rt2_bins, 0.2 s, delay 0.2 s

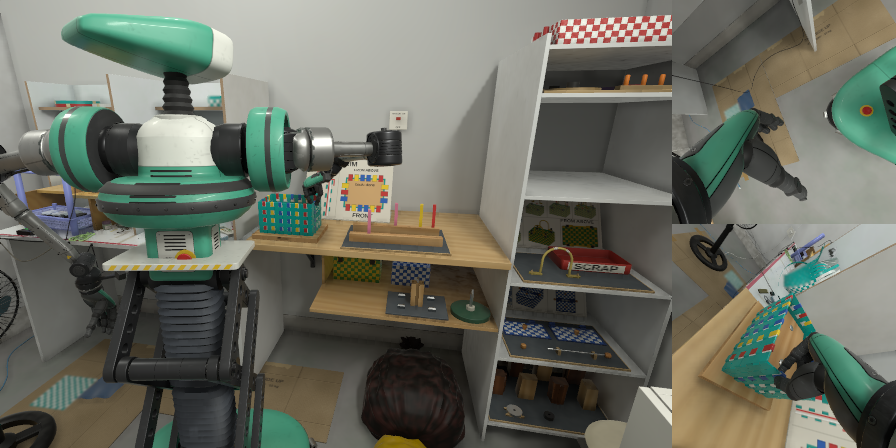R 542 -282 948, 34 -5 -94, 27 96 5, 0, tips 15 38 124, 16 55 124, 6 45 63, -10 42 56, -22 42 51. L 146 364 639, -50 2 -87, -87 0 50, 96, tips 15 12 123, 21 -106 124, 4 -106 125, -13 -107 122, -28 -104 102. Base. Camera -808 -331 1281, 95 -3 -30, -3 -100 0

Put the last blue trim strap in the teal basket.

0 128 128 128 128 128 128 254 127 119 131 127 134 130 128 128 128 128 128 128 128 128 128 128 128 128 128 128 128 0 128 128 128 128 128 128 128 128 128 128 128 128 128 128 128 128 128 128
